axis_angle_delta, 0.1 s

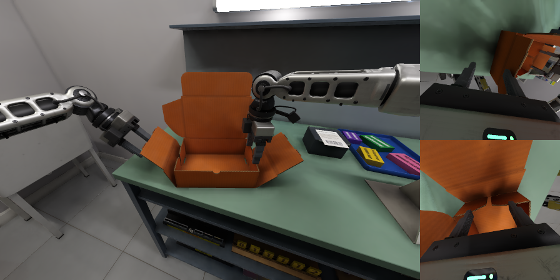R 489 -142 948, 1 0 -100, -100 2 -1, 79. L 494 210 955, 0 -65 -76, 0 -76 65, 61. Base. Head 0 34. Camera 127 1 1240, 83 0 -57, 0 -100 0

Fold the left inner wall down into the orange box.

right position: 0.1 0.0 -0.5; rotation: 0.29 0.95 0.10 0.3; gripper: 7.9
left position: -0.1 -3.9 0.6; rotation: -0.99 0.06 -0.13 3.9; gripper: 6.1
base: 0.0 0.0 0.0
head: 0.1 -0.1
